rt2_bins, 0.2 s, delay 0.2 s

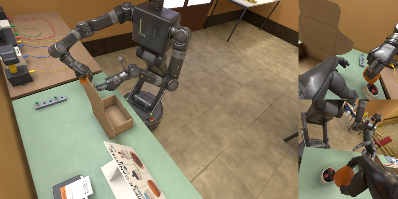R 512 -181 923, 0 0 -100, -51 86 0, 57, tips 16 11 124, 23 83 125, 6 83 125, -10 43 56, -22 42 51. L 481 -56 930, 17 -79 -59, -98 -19 -3, 82, tips 15 2 124, 24 -95 126, 6 -96 125, -10 -40 66, -22 -39 60. Base. Camera 964 510 1648, -60 -27 -76, -55 83 14

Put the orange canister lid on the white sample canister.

0 123 130 127 128 129 138 143 128 128 128 128 128 128 128 128 128 128 128 128 128 128 128 129 101 106 128 132 103 36 128 128 128 128 128 128 128 128 128 128 128 128 128 128 128 128 128 128
